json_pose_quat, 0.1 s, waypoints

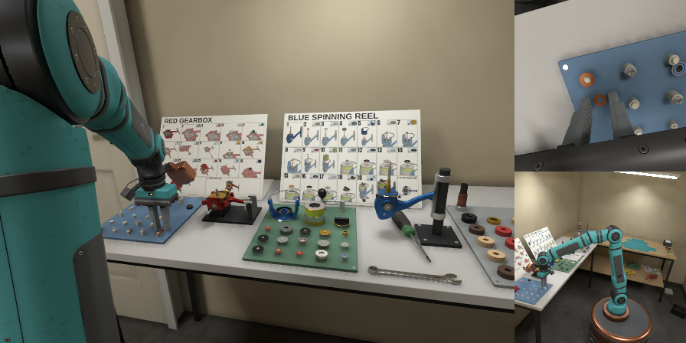R 634 311 14, 0 -1 -100, -3 100 -1, 22. Base. Camera -18 -216 430, 89 31 -33, 31 -95 -7
{"arm": {"position": [0.634, 0.311, 0.014], "rotation": [0.000, 0.017, -1.000, 0.003], "gripper": 0.022}, "base": [0.000, 0.000, 0.000]}

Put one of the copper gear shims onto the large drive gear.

{"arm": {"position": [0.633, 0.311, 0.012], "rotation": [0.001, 0.014, -1.000, 0.001]}}
